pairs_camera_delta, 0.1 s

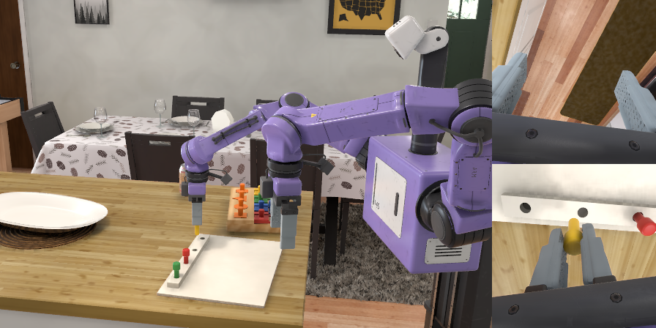R -145 164 1648, -3 96 29, 7 29 -95, 19. L 73 136 1117, -2 96 29, 13 29 -95, 94. Base. Camera 757, 2 -96 -29

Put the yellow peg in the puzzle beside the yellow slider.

R: position x=+29 y=-41 z=+45 rotation rx=+0.1 ry=+0.2 rz=-0.5 grip=-19 | L: position x=+1 y=-1 z=+1 rotation rx=-0.1 ry=+0.0 rz=+0.1 | base forward=+0 left=+0 turn_left=+0.0
